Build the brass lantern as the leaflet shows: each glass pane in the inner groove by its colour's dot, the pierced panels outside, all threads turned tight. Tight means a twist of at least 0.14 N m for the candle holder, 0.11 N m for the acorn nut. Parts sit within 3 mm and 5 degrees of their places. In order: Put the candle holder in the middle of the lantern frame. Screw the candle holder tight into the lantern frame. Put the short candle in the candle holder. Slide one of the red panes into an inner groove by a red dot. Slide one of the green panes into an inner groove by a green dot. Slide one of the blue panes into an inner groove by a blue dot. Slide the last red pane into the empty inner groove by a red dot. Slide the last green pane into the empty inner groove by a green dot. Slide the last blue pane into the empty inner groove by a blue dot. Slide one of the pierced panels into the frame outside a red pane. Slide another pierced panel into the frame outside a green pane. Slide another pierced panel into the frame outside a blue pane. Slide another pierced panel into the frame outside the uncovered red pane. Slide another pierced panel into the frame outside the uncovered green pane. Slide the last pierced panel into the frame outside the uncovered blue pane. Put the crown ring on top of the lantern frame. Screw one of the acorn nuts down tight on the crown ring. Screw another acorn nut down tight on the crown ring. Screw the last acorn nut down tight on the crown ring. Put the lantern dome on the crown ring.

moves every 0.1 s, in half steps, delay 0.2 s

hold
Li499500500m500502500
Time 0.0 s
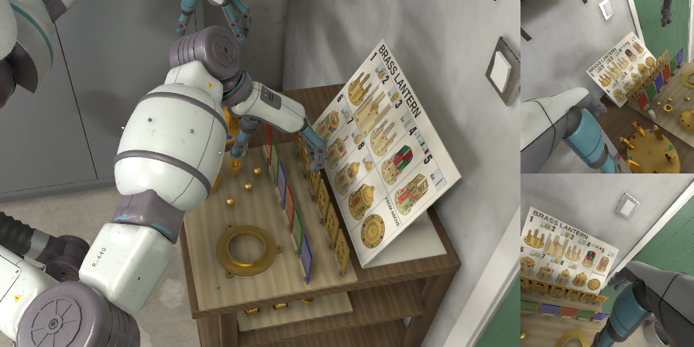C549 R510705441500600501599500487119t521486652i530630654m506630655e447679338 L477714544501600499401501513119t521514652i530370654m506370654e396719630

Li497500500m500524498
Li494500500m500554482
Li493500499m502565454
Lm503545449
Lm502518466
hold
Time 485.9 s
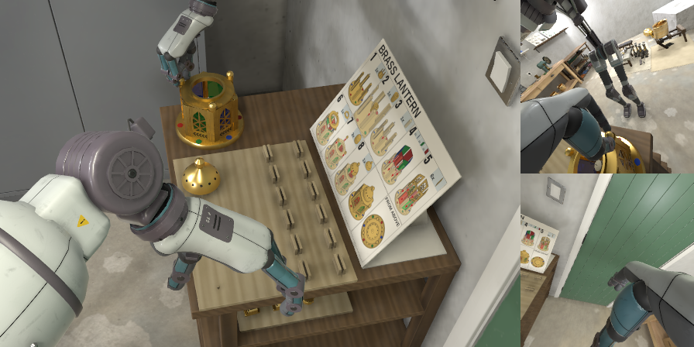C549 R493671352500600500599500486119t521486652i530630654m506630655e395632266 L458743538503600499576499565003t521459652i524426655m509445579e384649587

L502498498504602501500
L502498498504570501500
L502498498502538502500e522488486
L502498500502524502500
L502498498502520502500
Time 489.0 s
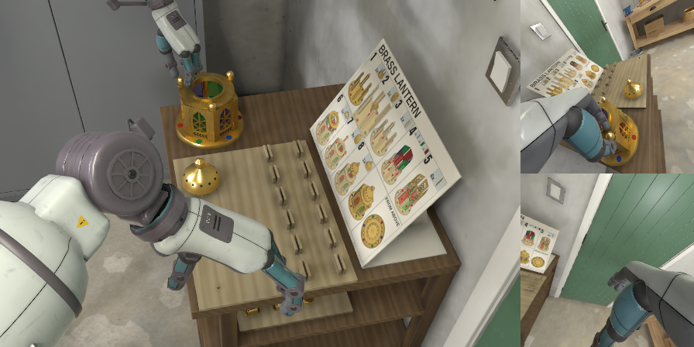C549 R493671352500600500599500486119t521486652i530630654m506630655e395632266 L459742539500600499419500558010t521464653i523420654m509446592e346639600

L500500498500456498500
L500500498500452498500
L500500500502446500500
L500502500502440500500i500500501
L500502500502432500500i500499501e520524497
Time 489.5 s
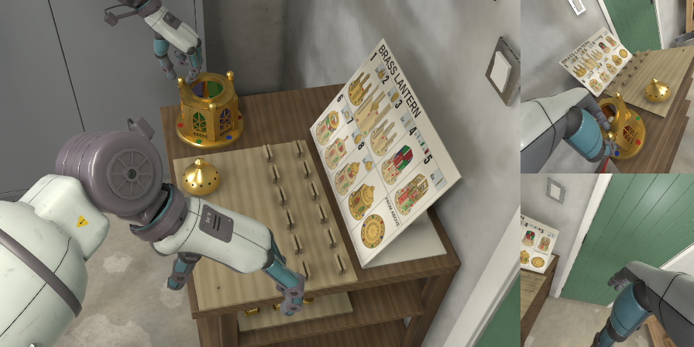C549 R493671352500600500599500486119t521486652i530630654m506630655e395632266 L458741539500600499402501518010t521464653i523420654m509446593e342644600

L500502500502424500500
L502500498502414500500e561520489
L500502498502404500500
L500500498502396502500e603530472
L498502498503392504500
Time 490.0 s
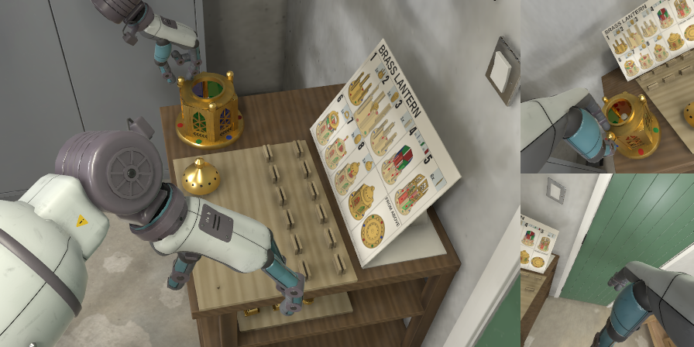C549 R493671352500600500599500486119t521486652i530630654m506630655e395632266 L458741539502600498420500440011t521464653i523420655m509446593e354651598

L499500496505406503500e603530462
L499502496505428503500
L499502496503446504500
L498506498501456506500
L498506498501470506500e533510482
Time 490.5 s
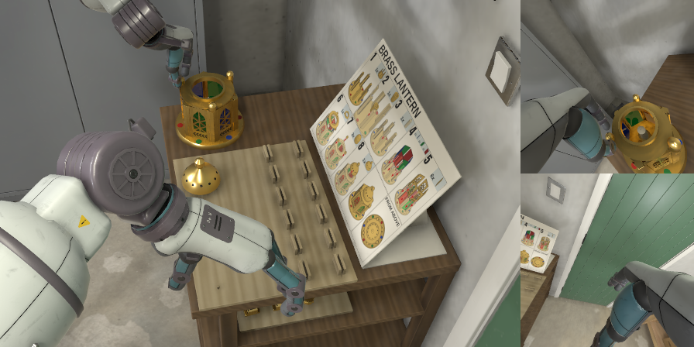C549 R494671352500600500599500486119t521486652i530630654m506630655e395632266 L458742539503600498481499402011t521464653i523420655m509446593e374658590

L498504498503486504500
L500500498
hold
hold
hold
